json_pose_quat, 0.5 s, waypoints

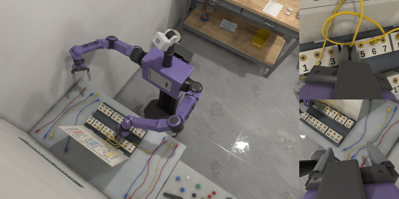R 447 -470 1114, 48 49 -73, 72 -69 1, 94. L 604 -43 909, 56 -20 -81, -34 -94 0, 11. Base. Camera 829 405 2477, -36 -25 -90, -59 81 1
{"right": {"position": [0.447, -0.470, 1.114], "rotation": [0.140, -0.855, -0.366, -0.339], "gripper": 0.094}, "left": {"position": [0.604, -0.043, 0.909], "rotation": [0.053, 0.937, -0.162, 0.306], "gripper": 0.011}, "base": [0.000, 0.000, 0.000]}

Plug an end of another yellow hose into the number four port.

{"right": {"position": [0.447, -0.470, 1.115]}, "left": {"position": [0.604, -0.044, 0.909], "rotation": [0.051, 0.938, -0.162, 0.302], "gripper": 0.000}}
